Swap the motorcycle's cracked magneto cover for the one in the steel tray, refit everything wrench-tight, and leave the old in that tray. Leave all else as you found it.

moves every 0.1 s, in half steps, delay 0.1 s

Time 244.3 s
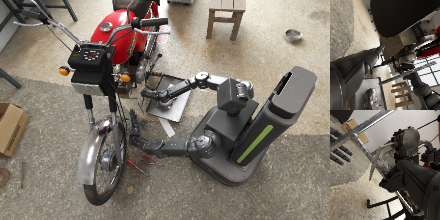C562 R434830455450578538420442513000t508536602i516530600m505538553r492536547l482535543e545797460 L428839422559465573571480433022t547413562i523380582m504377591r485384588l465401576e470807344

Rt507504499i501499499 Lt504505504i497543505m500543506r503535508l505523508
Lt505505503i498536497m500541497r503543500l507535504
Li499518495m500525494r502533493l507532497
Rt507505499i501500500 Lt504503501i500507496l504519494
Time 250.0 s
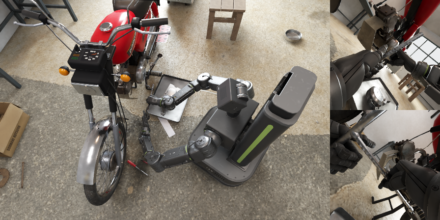C562 R445832441450577538420441513000t511544598i518521594m505538550r491536547l481535543e550802461 L453836420569489572572520434000t553419566i519460556m504459553r490461548l475462545e468803322

R549504468e519512511 L534512464507502541500
R549506468498500499500e518510510 L533510465508500539500r500499497
R549506468t508530477i505479476 L532510464508500539500l500500499
R549506468 L532510464508500539500m500499496
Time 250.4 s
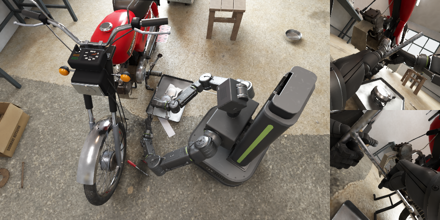C562 R452834436450577538420441513000t512545598i518522594m505538549r491536547l481535543e553805462 L458838415570501571566536434000t553419566i519460556m504459552r490462548l476462544e469803317

R548504470 L530510465505502539500
R541504475 L526508470505502534500l500499499
R533502481 L521504476503502527500
R521500489 L512502484504500517500
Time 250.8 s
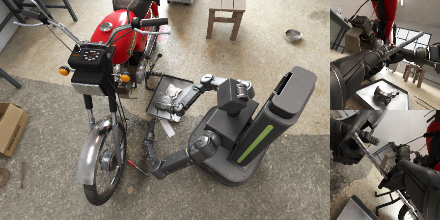C562 R460835430450578539420442514000t511545597i518521594m505538549r491536547l481535543e556808463 L464840410569515571555554436000t553419566i519460556m504460552r490462548l476462544e470803312

Ri505481478m500500504
hold
hold
hold
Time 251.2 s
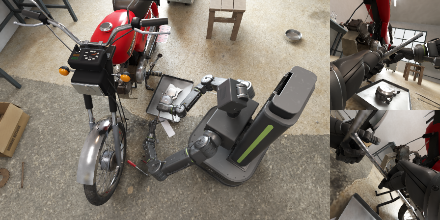C562 R463835428450578539420442514000t511545597i518521593m505538548r491536547l481535543e557809462 L466841408567519571551558437000t553419566i519460556m504460552r490462548l476462544e470803311

B500500502
B499499509
B498497519
B498495530
B497494539
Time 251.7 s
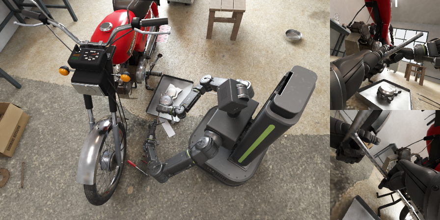C562 R461835424449578537420442511000t511545597i518521593m505538548r491536547l481535543e555809462 L465841404565519574553558438000t553419566i519460556m504460552r490462548l476462544e472803308

Ri505481479 B497493548
B496492557
B495490565
B495489571
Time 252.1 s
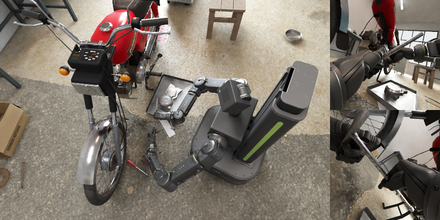C562 R456835408444578529419442500000t511545597i518521594m505538549r491536547l481535543e544809459 L463841389554519582561558447000t553419566i519460556m504460552r490462548l476462544e483803296

B495488576
B495488581
B494487584
B494487585
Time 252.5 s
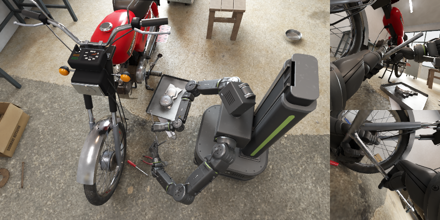C562 R454835382439578516421442482000t511545597i518521594m505538549r491536547l481535543e529809452 L465841365534519592572558462000t553419566i519460556m504460552r490462548l476462544e504803279

B494487584
B494488583
B494488581
B495488578
